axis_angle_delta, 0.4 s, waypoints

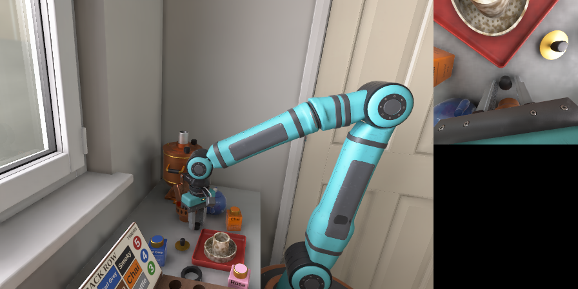R 405 200 23, 0 0 -100, 21 98 0, 35. Camera -66 806 558, 54 -79 -30, -81 -58 8

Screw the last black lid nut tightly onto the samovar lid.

position: 0.0 0.0 -0.1; gripper: 0.0
